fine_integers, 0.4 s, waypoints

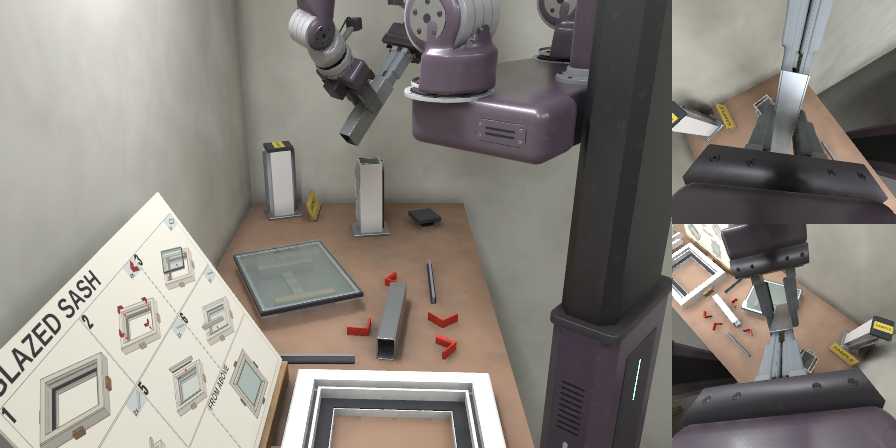R 368 -29 349, 7 71 -70, 100 0 10, 6. L 371 23 312, 8 -71 -70, -99 -1 -10, 29. Base. Camera -478 969 579, 65 -65 -38, -71 -70 -3
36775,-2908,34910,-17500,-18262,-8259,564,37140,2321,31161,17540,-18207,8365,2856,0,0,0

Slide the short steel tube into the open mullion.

36738,-2863,34824,-17495,-18250,-8253,1564,37131,2245,31182,17546,-18192,8363,5356,-8,-2,0
